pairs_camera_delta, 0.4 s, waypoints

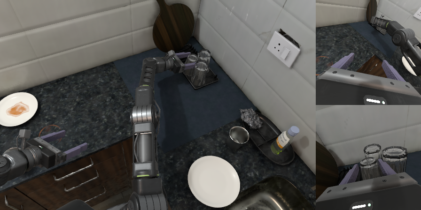R 180 -239 1284, 84 -22 50, 48 72 -50, 70. L -306 127 881, 49 -20 85, 84 35 -41, 101. Camera 1002, 4 -57 -82

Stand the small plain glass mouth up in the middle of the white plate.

R: position x=+0 y=+0 z=+0 rotation rx=+0.3 ry=-0.3 rz=+0.2 grip=-44 | L: position x=+0 y=+0 z=+0
